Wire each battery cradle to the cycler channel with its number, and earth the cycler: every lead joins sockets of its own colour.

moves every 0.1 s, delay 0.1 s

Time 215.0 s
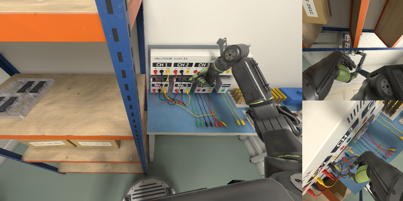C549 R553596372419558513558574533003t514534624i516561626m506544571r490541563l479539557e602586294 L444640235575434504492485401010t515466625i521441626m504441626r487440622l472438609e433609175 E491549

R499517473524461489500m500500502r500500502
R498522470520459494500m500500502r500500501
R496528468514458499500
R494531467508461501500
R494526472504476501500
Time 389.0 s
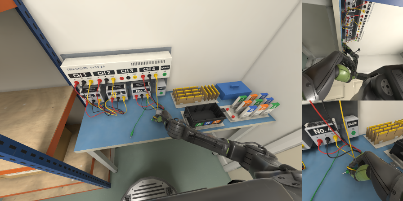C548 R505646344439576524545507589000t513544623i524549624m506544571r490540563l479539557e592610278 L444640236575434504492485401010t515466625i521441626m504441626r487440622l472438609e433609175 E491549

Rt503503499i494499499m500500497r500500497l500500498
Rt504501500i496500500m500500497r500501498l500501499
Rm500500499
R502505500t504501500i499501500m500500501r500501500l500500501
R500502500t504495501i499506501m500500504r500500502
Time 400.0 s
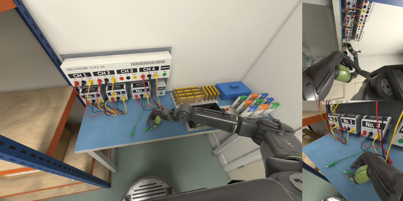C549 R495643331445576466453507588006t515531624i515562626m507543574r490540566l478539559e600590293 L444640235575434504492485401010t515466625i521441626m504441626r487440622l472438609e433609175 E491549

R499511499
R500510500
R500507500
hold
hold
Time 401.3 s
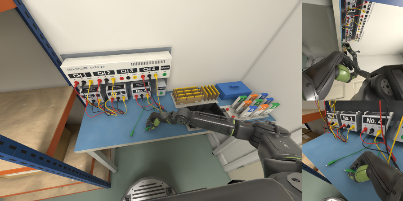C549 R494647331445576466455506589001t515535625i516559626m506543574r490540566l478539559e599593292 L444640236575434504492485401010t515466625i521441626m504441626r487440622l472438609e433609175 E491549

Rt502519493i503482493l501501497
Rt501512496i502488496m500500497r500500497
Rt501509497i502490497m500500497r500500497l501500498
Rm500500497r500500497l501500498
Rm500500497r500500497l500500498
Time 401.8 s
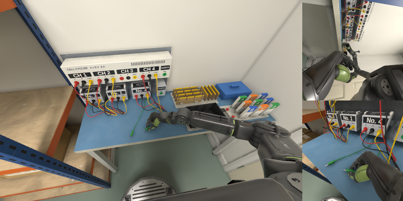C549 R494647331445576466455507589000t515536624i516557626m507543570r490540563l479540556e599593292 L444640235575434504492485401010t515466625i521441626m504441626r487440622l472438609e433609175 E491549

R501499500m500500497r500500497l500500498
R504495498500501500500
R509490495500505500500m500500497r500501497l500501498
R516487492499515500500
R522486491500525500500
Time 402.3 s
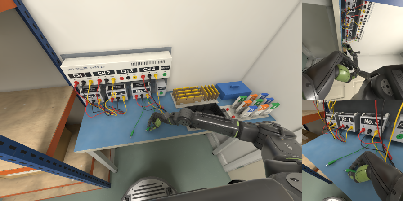C549 R497644329443577469460507591000t515536624i517557626m507544566r491540558l479540553e601593290 L444640235575434504492485401010t515466625i521441626m504441626r487440622l472438609e433609175 E491549

R528485493500531500500t501511497i501489496m500501498r499501499l500501499
R532483496499533500500t501513496i501487495l500501499
R532484501495532501500t501515495i502485494r499501499e511503475
R529485506490530502500t502517494i503484494r500501499
R526486511485529503500t502519493i503482493r500502499
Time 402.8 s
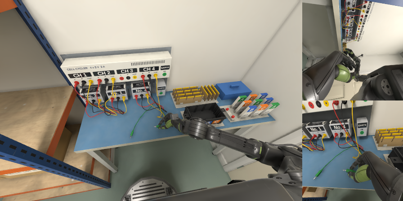C548 R513636329434575500514512598000t515536624i516557626m507545563r490542557l478542551e610598272 L444640236575434504492485401010t515466625i521441626m504441626r487440622l472438609e433609175 E491549

R523487513483528505500t502521492i503480492
R519488516483528507500
R516489519483528509500t502517494i503483493m500500499
R512490522484527511500t502511497i502488496l500500499
R509491523486527512500t502510497i502489496
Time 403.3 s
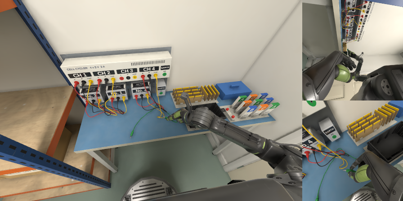C548 R524630337429569514556544570000t514537624i516557626m507545563r490543556l478542551e609598273 L444640236575434504492485401010t515466625i521441626m504441626r487440622l472438609e433609175 E491549

R505492525488528513500t502513496i502488496e485510511
R502494527489528514500t502515495i503486495
R498497529491527516500t502517494i503484494
R495499530493527516500t502519493i503482492
R492502532494525515500t502521492i502480491
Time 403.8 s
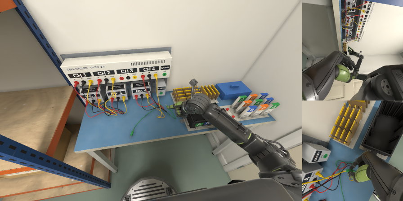C549 R525626350425555536565569531000t515537624i517557626m507545562r490543556l478542550e600604278 L444640236575434504492485401010t515466625i521441626m504441626r487440622l472438609e433609175 E491549

R489505535497520513500
R487510539499512508500e473507517
R487513540
R491511531
R495508519
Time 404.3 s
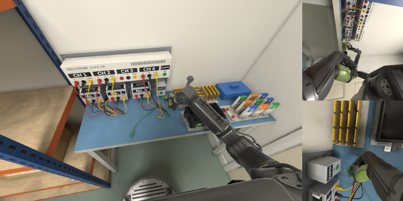C549 R519630372429544554556582508000t514537624i516557625m507545562r490543556l478542550e585610285 L444640235575434504492485401010t515466625i521441626m504441626r487440622l472438609e433609175 E491549

R498504509
Rt502515495i502486495
Rt502510497i502491497
hold
hold
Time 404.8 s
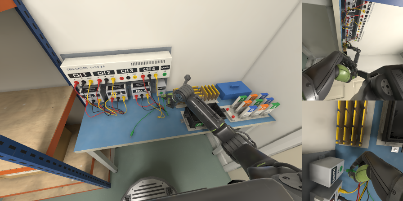C549 R518632375429544554557582508000t515537624i516557626m507545562r490543556l478542550e581610288 L444640235575434504492485401010t515466625i521441626m504441626r487440622l472438609e433609175 E491549

Rt501510497
R501500501
R502500502
R503500503
R501500503
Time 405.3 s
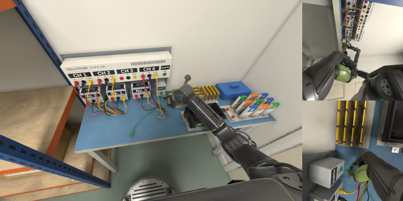C549 R519632376429544554557582508000t515536624i517558626m507545562r490543556l478542550e582610288 L444640235575434504492485401010t515466625i521441626m504441626r487440622l472438609e433609175 E491549

R500500503
R499500504
R499500505
R499499506
R500499505
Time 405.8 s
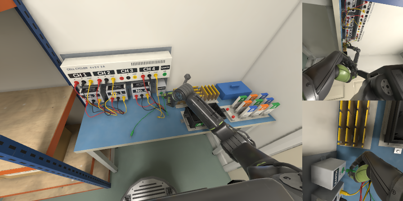C549 R519632378428544554557582508000t515536624i517558626m507545562r490543556l478542550e581609289 L444640235575434504492485401010t515466625i521441626m504441626r487440622l472438609e433609175 E491549

R500499503
Rt503512496i501488495
Rt503514496i501486495
Rt504516495i502484494
R499498502498502500500t505523490i504477490l501500501
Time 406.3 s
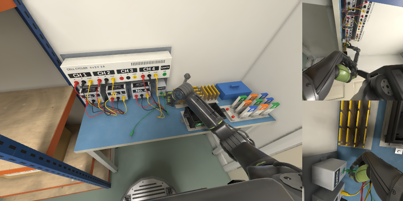C549 R519632379429544554557582508000t514537624i516558626m507545562r490543556l478542550e580609290 L444640236575434504492485401010t515466625i521441626m504441626r487440622l472438609e433609175 E491549

R498497503494505499500t505527488i505472487
R497496506491506498500i505472486
R496497508490507498500t506526488
R495497509491507499500i505471486
R494498510492507499500
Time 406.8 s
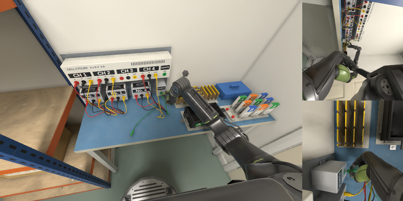C548 R518632380435553554559580492000t511539623i516558626m507545562r490543556l478542551e575607295 L444640236575434504492485401010t515466625i521441626m504441626r487440622l472438609e433609175 E491549

R494498512492506499500
R494500511492506499500t511525489
R495500509495504499500
R498498506498502500500
R499497506
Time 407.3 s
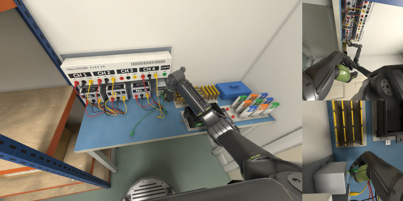C548 R517631383440561552559578477000t509540623i516558626m507545562r490543556l478542551e568603302 L444640236575434504492485401010t515466625i521441626m504441626r487440622l472438609e433609175 E491549

R500497507t514524489i505472486
R499497507
hold
R497498506t515524489
R496499506
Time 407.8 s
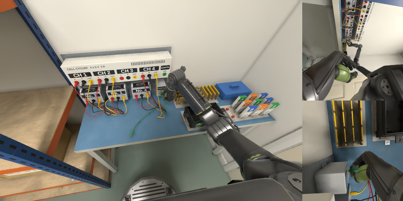C548 R517631383440561552559577476000t509541622i516558626m507545562r490543556l478542551e567603302 L444640236575434504492485401010t515466625i521441626m504441626r487440622l472438609e433609175 E491549

Rt516523490
R496499506
hold
hold
R497499507t516523489
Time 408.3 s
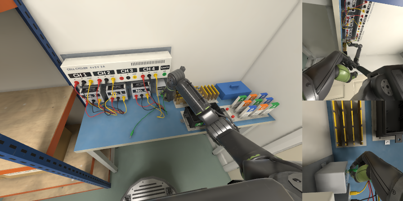C548 R517631383441561552559577476000t510541622i516559626m507545562r490543556l478542551e567603303 L444640236575434504492485401010t515466625i521441626m504441626r487440622l472438609e433609176 E491549

R498499505t509512496i502485495
R499499502t500500501i500499500e504498500
R500500501t500498500i500502500
R500500500t500497500i500502500
R500500498i500501499
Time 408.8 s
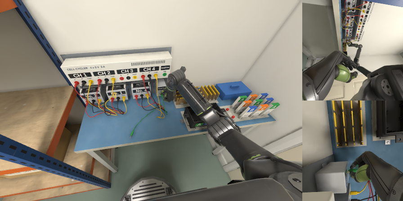C549 R517631382440561553558578477000t509539623i516561626m507545562r490543556l478542551e568603302 L444640235575434504492485401010t515466625i521441626m504441626r487440622l472438609e433609175 E491549

R501498497
R504495494
R509490489
R512488485499493496500
R511489483498480491500t501499500i500499500m500500502r500499502l500499501
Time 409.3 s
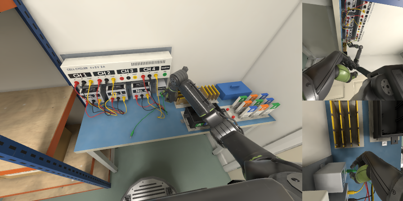C549 R519629380440560553558578477001t509537623i516562626m507545562r490543556l478542551e571603300 L444640235575434504492485401010t515466625i521441626m504441626r487440622l472438609e433609175 E491549

R508491485498468485500t503497501m500499505r500498503l500499503
R503495487499462481500t504497501i500499500m500499508r500498506l500499503
R499498488501460478500t504497501i500499500m500500505r500499504l501499506
R496500488504460476500m500500503r500500504e508483510
R494501488507461475500m500500502r500500502
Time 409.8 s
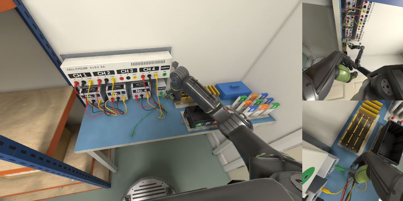C549 R521626370443581514582553523003t514534624i516561626m507544569r490541562l479540556e578597303 L444640235575434504492485401010t515466625i521441626m504441626r487440622l472438609e433609175 E491549

R492504487509462474500r500500502l500500502
R491506488512464474500m499500502r500500502
R489507488516466474500m499500502
R488509490516465476500m500500502r500499501l500499501
R488512492512462480500m500500502r500499501e512493499
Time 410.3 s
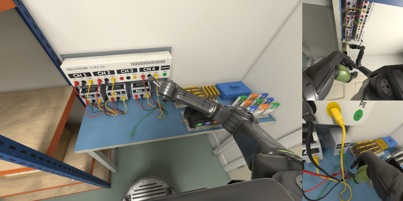C549 R518630363482598509560504580004t514534624i516561626m506543572r490541565l478540559e580592305 L444640235575434504492485401010t515466625i521441626m504441626r487440622l472438609e433609175 E491549

R490514497508463483500e514490499
R492514503504467486500i499499500m500500501
R494515507502476491500t501502500i500496499
R497519509501489496500t501509497i501488496m500500498r500500499l501501498
R498518510t502517495i504481493m500500497r500500497
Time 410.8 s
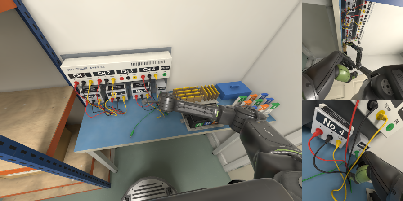C549 R514637364501599516508484598004t515534624i515562626m506543574r490540566l478539560e585589305 L444640235575434504492485401010t515466625i521441626m504441626r487440622l472438609e433609175 E491549

R498514511t501517494i503482493m500500497l501501497
R498509512m500500497r500500497
R498504511m500500497r500500497l501500498
R498502512t501512495i502488495m500500497l500500498
R497501514m500500497r500500497l500500498
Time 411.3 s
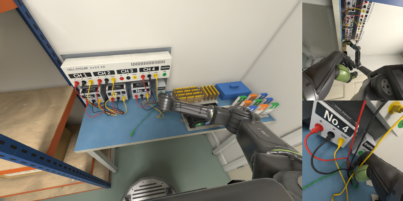C548 R513643370501599517506483598000t515542622i517551623m507542567r490540561l479540556e582591306 L444640236575434504492485401010t515466625i521441626m504441626r487440622l472438609e433609176 E491549

R496502515t502513495i502488495l500500498
R496503514i502488495m499502500r500501497l500501498
R497502514m499503502l500501498
R500499514t502513495i502489495r500501498l500501498
R500497513t501496502i499507502m498504517r500499508l501498507
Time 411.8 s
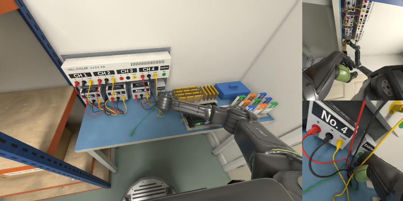C548 R513643373501598519507481598000t515541623i517550623m508540558r490541558l478541553e580591308 L444640237575434504492485401010t515466625i521441626m504441626r487440622l472438609e432609177 E491549

R499494513i499508502m498505518e499491507
R496493513t501496502i499509503m498506520l500499506
R494492514t500498501i499507502m498509517
R492496513m499510515
R491499514t500501500m499511514
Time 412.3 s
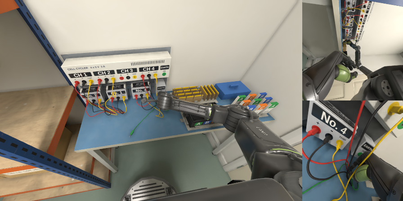C548 R513642373501598519508481598000t515536625i516558626m507537568r490540566l479539559e580590309 L444640237575434504492485401010t515466625i521441626m504441626r487440622l472438609e432609177 E491549

R492500515m498512514
R496501517i500499500m497512514
R499501512i500497500m497513513
R498502504499500500500i500497499m497514514
R498502506m497514512
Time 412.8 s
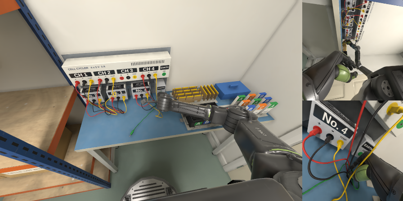C548 R512643373500598520509480598000t515537625i516559626m508539572r490540566l478539560e579591310 L444640238575434504492485401010t515466625i521441626m504441626r487440622l472438609e432609178 E491549

R499500509497499499500
Rm498511508
Rm498510507
R498498512t499499499m499510506
R498498511
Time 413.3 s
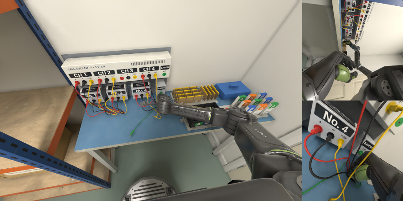C548 R512644371500597523511477597000t515538625i516557625m506544577r490540566l478539560e580593307 L444640237575434504492485401010t515466625i521441626m504441626r487440622l472438609e432609177 E491549

R498497507m500509506
R503495501496497499500
R511488495494496498500m499508506
R518482491493496498500t500499501m499506504
R523477492493497499500t500500501m499503502
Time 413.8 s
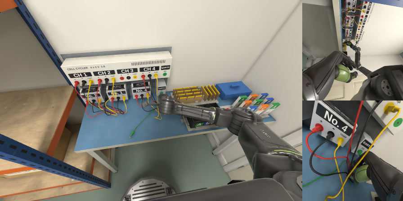C549 R516641367501598519507481598002t515537624i516557625m505552581r490540566l478539560e584591304 L444640236575434504492485401010t515466625i521441626m504441626r487440622l472438609e433609175 E491549

R522479492494497499500m500495496e523480498
R516483495496498499500m500492495
R510490498m501494495
R504495500
Rm501499499
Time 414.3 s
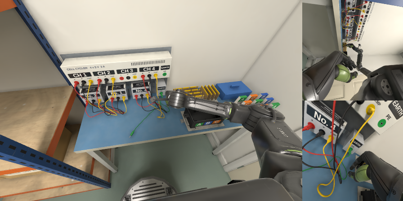C549 R524633364502599512503488599000t515537625i516557625m505546577r490540566l478539560e593584303 L444640235575434504492485401010t515466625i521441626m504441626r487440622l472438609e433609175 E491549

Rm500499499
R500500500
Rm500499499
Rm500499499
R501500499
Rm500499499
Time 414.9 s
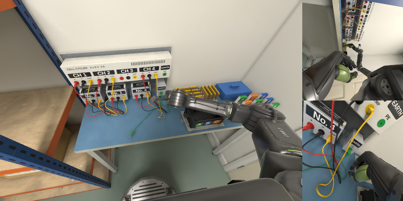C549 R524633363502599512504488599000t515537625i516557625m506545575r490540566l478539560e594583303 L444640235575434504492485401010t515466625i521441626m504441626r487440622l472438609e433609175 E491549

hold
hold
R502497490t500494500i499506500
R503494478
R501489459
R495486444500499501500
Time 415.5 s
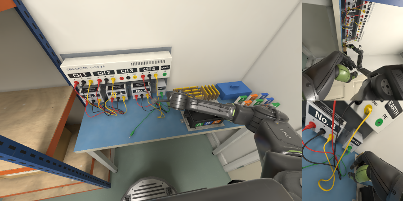C549 R525632359502599512504488599004t514533625i516560625m506544575r490540566l478539560e596583301 L444640235575434504492485401010t515466625i521441626m504441626r487440622l472438609e433609175 E491549

R482487441498494504500e505503494
R469490447495488507500e499503499
R460495460487479511500e501499501
R457501473478472514500e501494503
R454504484472470513500e491493512
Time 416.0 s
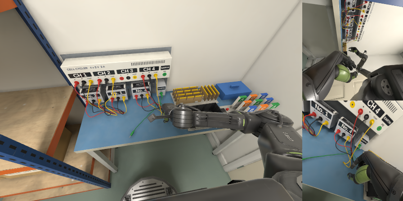C548 R513627332490599504487495599007t515531625i515562625m506544575r490540566l478539560e598585299 L444640236575434504492485401010t515466625i521441626m504441626r487440622l472438609e433609175 E491549

R448506489472469513500e476498519
R444510494480467517500
R445515498488466522500
R455519503491469523500
R465521507491473521500
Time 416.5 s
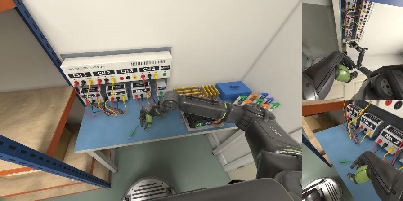C549 R486632323478587455431519570007t515531625i515562625m506544575r490540566l478539560e587587305 L444640235575434504492485401010t515466625i521441626m504441626r487440622l472438609e433609175 E491549

R475520509493481515500
R484520508496490507500
R493514506
hold
R500500501501500501500
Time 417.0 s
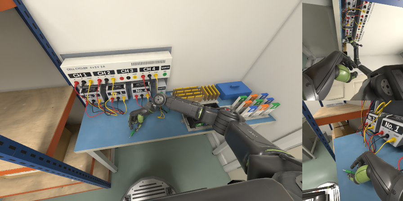C549 R474641326476576440411508545007t515531625i515562625m506544575r490540566l478539560e572595306 L444640235575434504492485401010t515466625i521441626m504441626r487440622l472438609e433609175 E491549

hold
R501499500500500500500
hold
R498502498500502500500
R495505494500503500500
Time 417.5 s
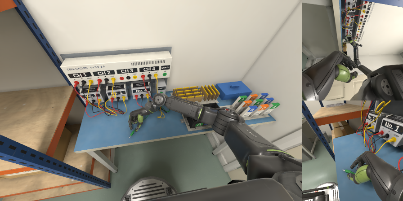C549 R474642326476576440411507545007t515531625i515562625m506544575r490540566l478539560e572596306 L444640235575434504492485401010t515466625i521441626m504441626r487440622l472438609e433609175 E491549

R496508493500503500500
R498510496
R500511498
R501509500
R501505500
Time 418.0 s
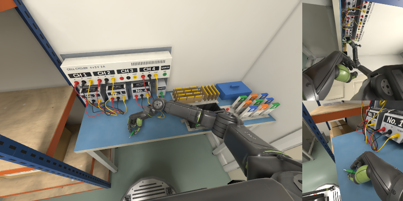C549 R472646324474576441413507548007t515531625i515562625m506544575r490540566l478539560e572598305 L444640235575434504492485401010t515466625i521441626m504441626r487440622l472438609e433609175 E491549

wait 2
R501501500
R501500500t500506500i500498501
Ri500497501
Rt500506500i500496501
Rt501506500i501494500
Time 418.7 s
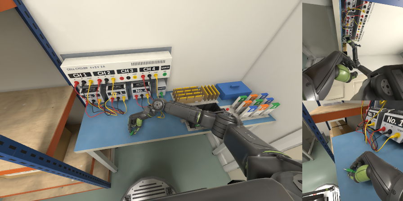C549 R472647324473576441413507548002t515535625i516560626m506544575r490540566l478539560e571598304 L444640235575434504492485401010t515466625i521441626m504441626r487440622l472438609e433609175 E491549

Rt501505498i501494498
Rt501512495i502487494m500500497r500501498l500500498
Rt502520492i503481491r500500497l501500497
R501500500t502518493i503483493m500500497
Rt502511497i502490497m500500497r500500497l501501497
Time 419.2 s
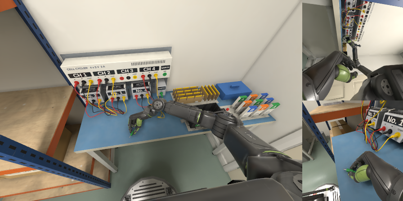C549 R472647324474576441413507548000t514537624i516557625m506544572r490540564l479539557e571598304 L444640235575434504492485401010t515466625i521441626m504441626r487440622l472438609e433609175 E491549

Rt501509497i501492497m500500497r500500497
Rm500500497l500500498
Rm500500497r500500497l500500498
Rm500500497l500500498
R501499500
R505497500500502500500t502510497m500500497r500501498l500501498
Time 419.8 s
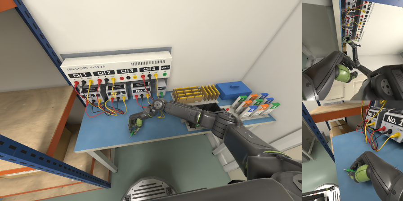C549 R472647324474576441413507548000t514536624i516558625m506545567r490540559l479540554e571598304 L444640235575434504492485401010t515466625i521441626m504441626r487440622l472438609e433609175 E491549

R510494499500506500500
R519493498501516501500
R527494497502525502500m500500498r499501499l500501499
R535495497503530503500i502490497
R540494496503531504500i501491497r499501499
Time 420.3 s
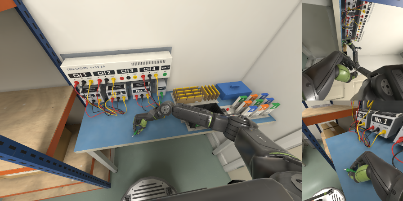C549 R479645324461577449425506566000t515537624i516558625m506545564r490541557l478541552e585597299 L444640235575434504492485401010t515466625i521441626m504441626r487440622l472438609e433609175 E491549

R542494497504531504500i502490497r500501499
R542493499504531503500t502512496i502488496
R541492502498531500500t502515495i502486495
R539491505490530497500t502517494i502484494r500501500
R536489508485529497500t503518493i503483493
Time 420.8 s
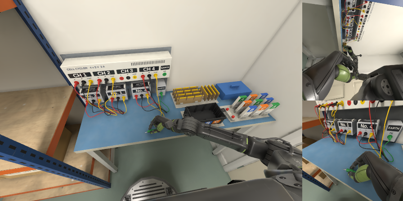C548 R500641324437576482473500596000t515537624i516558625m506545563r490542556l478542551e606600276 L444640236575434504492485401010t515466625i521441626m504441626r487440622l472438609e433609175 E491549

R532487510483528499500t503520492i504481492
R529486511482527500500
R527484512481526502500t503519493i502480492
R524481514480526504500
R520479515480525506500t506515495i499483493
